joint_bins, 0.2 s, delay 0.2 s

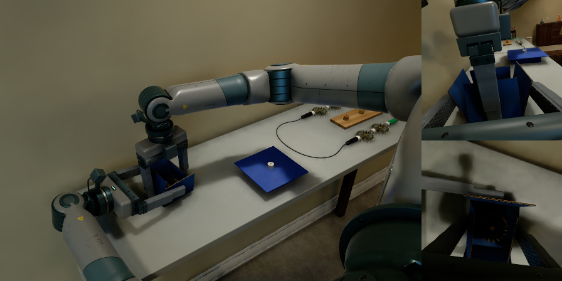R joints 70 21 -78 87 -109 94 74, 643 -75 13, 0 0 -100, -18 -98 0, 100. L joints 37 1 -13 64 -93 91 -80, 643 -69 45, -18 -96 -20, -98 18 0, 128. Torso joints 679. Base. Camera 109 374 640, 52 -63 -57, -78 -62 -3

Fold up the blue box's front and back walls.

128 128 128 128 128 128 128 185 128 128 128 128 128 128 128 255 128 128 128 128
